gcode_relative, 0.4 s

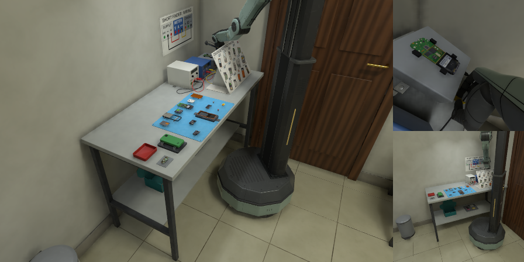R 170 -600 832, 18 22 -96, -67 -68 -28, 0, tips 22 43 128, 25 66 131, 8 54 76, -14 51 67. Base. Camera 706 1368 1668, -14 -80 -59, -98 18 -1

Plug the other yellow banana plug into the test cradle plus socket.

G91 G1 X2.2 Y-1.6 Z-0.4 A0.0 B0.0 C0.0 S0.3
M100 (thumb) 1.0 4.6 -2.9
M100 (index) 1.4 -3.6 -4.0
